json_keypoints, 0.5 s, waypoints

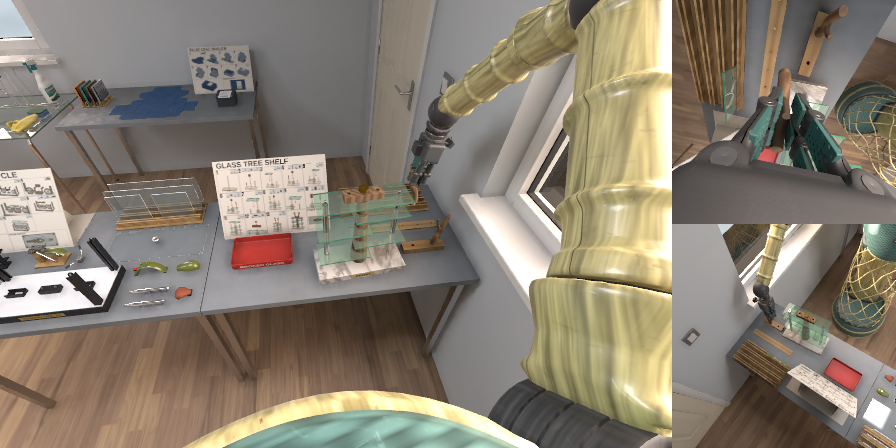R 780 -594 288, 7 13 -99, -95 30 -3, 14. Base. Head -23 45. Camera 126 -34 893, 65 -27 -71, -38 -92 0
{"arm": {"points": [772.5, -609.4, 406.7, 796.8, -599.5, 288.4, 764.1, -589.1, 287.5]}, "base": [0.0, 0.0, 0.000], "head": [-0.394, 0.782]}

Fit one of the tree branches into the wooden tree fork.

{"arm": {"points": [812.0, -491.9, 543.7, 829.0, -462.0, 428.3, 809.6, -457.0, 428.5]}, "head": [-0.392, 0.782]}
